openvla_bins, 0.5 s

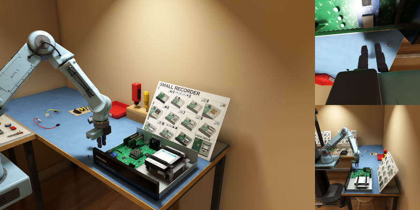R -251 176 1168, -1 93 37, -54 31 -78, 16. Base. Camera 656, 2 -93 -37

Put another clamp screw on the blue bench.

214 110 108 128 136 132 56 128 128 128
